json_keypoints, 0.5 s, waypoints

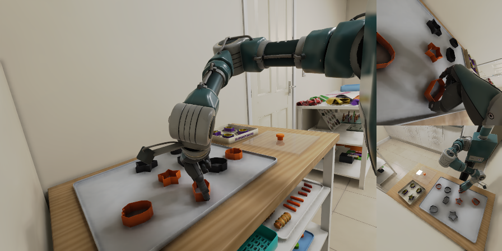R 407 -13 887, -12 -19 -97, 83 -55 0, 45, tips 15 6 124, 15 88 125, 6 43 74, -10 40 66, -22 39 59. Base. Camera 128 314 1147, 65 -73 -21, -75 -65 -12
{"arm": {"points": [422.2, 10.1, 1004.2, 380.3, 5.1, 887.2, 434.5, -30.9, 887.5], "thumb": [15.2, 5.5, 124.4], "index": [14.8, 88.1, 125.4], "middle": [6.0, 43.3, 74.3], "ring": [-9.6, 40.1, 65.8], "little": [-21.7, 39.2, 59.1]}, "base": [0.0, 0.0, 0.000]}

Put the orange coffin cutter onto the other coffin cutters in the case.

{"arm": {"points": [422.5, 9.8, 1011.8, 387.5, 0.2, 894.9, 427.8, -26.6, 895.1], "thumb": [15.7, 17.3, 124.4], "index": [15.3, 76.2, 125.4], "middle": [6.0, 43.4, 70.2], "ring": [-9.6, 40.1, 62.8], "little": [-20.5, 40.2, 55.7]}, "base": [0.0, 0.4, 0.000]}
